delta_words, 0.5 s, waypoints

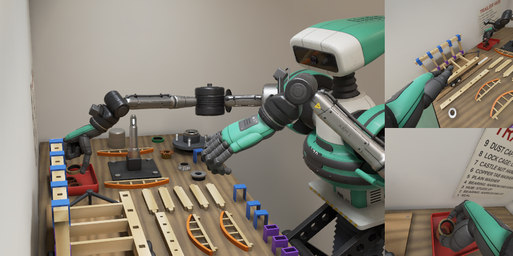R -326 609 1484, -9 95 -31, -96 0 28, 25, tips 16 18 124, 15 70 125, 7 45 63, -10 43 56, -22 42 51. L 98 427 1059, -1 96 26, 100 0 4, 0, tips 64 -96 80, 23 -80 105, 5 -84 111, -13 -78 106, -31 -69 91. Base. Camera 1541, 1 31 95, 100 -2 0

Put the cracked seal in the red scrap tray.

R down 22 away 1 tipaway 0 close 16t501518497i502482495m500500500r500500499l501499501 L right 1 tipright 1i500500500m500500500r500501500 B500500500
